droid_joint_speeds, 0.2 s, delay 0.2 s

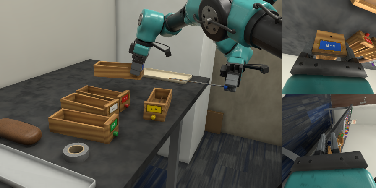R joints 10 43 104 40 67 -53, 496 -184 876, -28 85 -44, -15 41 90, 12. L joints -25 78 39 -32 67 71, 835 -67 887, 20 12 -97, -55 83 -1, 70. Camera 164 651 1163, 62 -69 -36, -74 -68 3

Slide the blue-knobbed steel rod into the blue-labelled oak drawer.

[0.03, 0.09, -0.06, 0.13, 0.21, -0.10, 0.99, 0.02, -0.51, 1.12, -0.04, -0.93, 0.05, 0.36]
